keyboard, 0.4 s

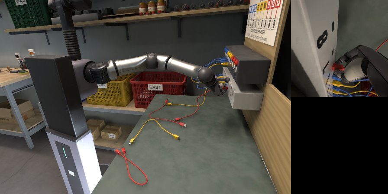R 412 336 852, 87 5 50, -12 99 10, 1, tips 4 33 102, 13 56 106, 6 37 53, -9 36 47. Base. Camera 521, -3 39 92, 100 7 0

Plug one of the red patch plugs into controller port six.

> a20 r2 s1 z10 thumb 7 -10 3 index 0 -1 -1 middle 0 -1 6 ring 0 -1 4
